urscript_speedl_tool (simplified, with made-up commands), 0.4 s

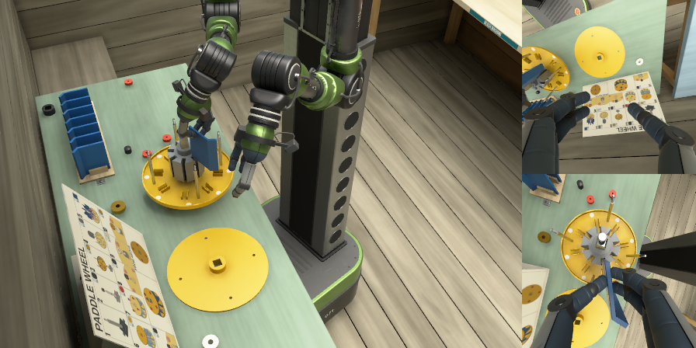R -173 975 1113, -6 96 26, 74 -13 66, 1, tips 0 -9 145, 12 9 147, -12 9 146. L -52 838 814, -35 94 0, 0 0 -100, 52, tips 0 35 145, 12 -34 146, -12 -34 147. Base. Camera 1230, 0 71 70, 100 1 0

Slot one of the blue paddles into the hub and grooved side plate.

right: speedl(in_tool([-0.008, -0.005, 0.032, 0.00, 0.00, 0.00]), a=5)
right: rq_move(255)
right: set_thumb([0.000, 0.000, 0.000])
right: set_index([0.000, 0.000, 0.000])
right: set_middle([0.000, 0.000, 0.000])
left: speedl(in_tool([0.000, 0.000, 0.000, 0.00, 0.00, 0.00]), a=5)
left: rq_move(149)
left: set_thumb([0.000, 0.000, 0.000])
left: set_index([0.000, 0.000, 0.000])
left: set_middle([0.000, 0.000, 0.000])
set_base([0.000, 0.000, 0.000])
